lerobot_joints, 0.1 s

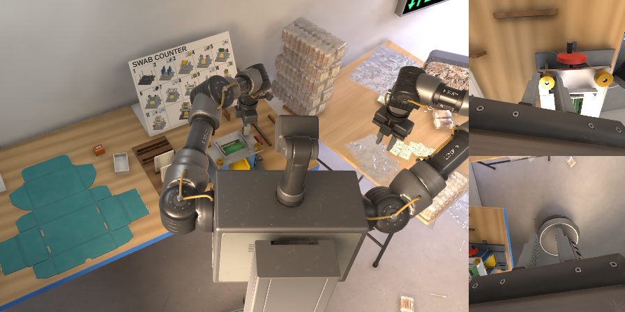R joints 140 53 -127 127 -77 25 22, 410 -370 311, 0 0 -100, -70 -71 0, 29. L joints 98 -9 -129 51 -62 31 -104, 639 48 125, 0 0 -100, -98 -20 0, 24. Torso joints 738. Base. Camera -680 213 1557, 64 -6 -77, -4 -100 5
{"right_j1.pos": 139.9, "right_j2.pos": 52.6, "right_j3.pos": -127.0, "right_j4.pos": 126.6, "right_j5.pos": -77.5, "right_j6.pos": 25.4, "right_j7.pos": 22.0, "right_grip.pos": 26, "left_j1.pos": 98.3, "left_j2.pos": -8.7, "left_j3.pos": -129.1, "left_j4.pos": 50.7, "left_j5.pos": -61.7, "left_j6.pos": 31.1, "left_j7.pos": -104.0, "left_grip.pos": 22, "t1.pos": 738.4, "forward.pos": 0.0, "left.pos": 0.0, "turn_left.pos": 0.0}

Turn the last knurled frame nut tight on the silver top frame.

{"right_j1.pos": 139.8, "right_j2.pos": 52.5, "right_j3.pos": -127.1, "right_j4.pos": 126.6, "right_j5.pos": -77.4, "right_j6.pos": 25.3, "right_j7.pos": 22.0, "right_grip.pos": 26, "left_j1.pos": 98.6, "left_j2.pos": -8.8, "left_j3.pos": -130.1, "left_j4.pos": 51.2, "left_j5.pos": -60.6, "left_j6.pos": 31.7, "left_j7.pos": -117.2, "left_grip.pos": 0, "t1.pos": 739.1, "forward.pos": 0.0, "left.pos": 0.0, "turn_left.pos": 0.0}
